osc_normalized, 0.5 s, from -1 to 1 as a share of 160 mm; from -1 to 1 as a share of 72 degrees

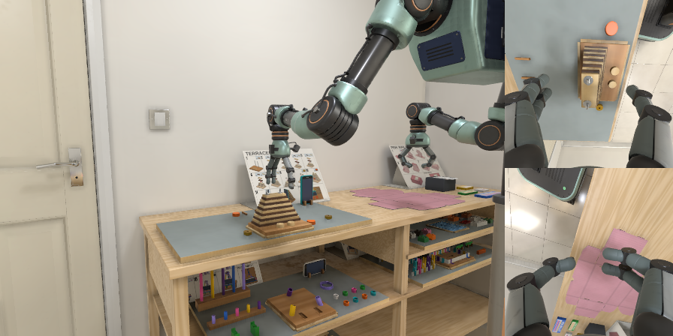R 422 -229 192, 0 0 -100, 87 50 0, 35, tips 0 -26 130, 12 26 131, -12 25 131. L 438 390 171, 0 0 -100, -99 -13 0, 114, tips 0 66 146, 12 -65 147, -12 -65 148. Base. Camera -496 835 326, 93 -34 -10, -34 -94 -2

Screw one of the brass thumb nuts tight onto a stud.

[0.000, 0.000, 0.000, 0.000, 0.000, 0.000, 0.45, 0.000, 0.000, 0.000, 0.000, 0.000, 0.000, 0.000, 0.000, 0.000, -0.009, -0.158, -0.008, 0.000, 0.001, 0.103, -0.31, 0.000, -0.054, 0.003, 0.000, 0.108, 0.002, 0.000, 0.103, -0.001, 0.000, 0.000, 0.000]
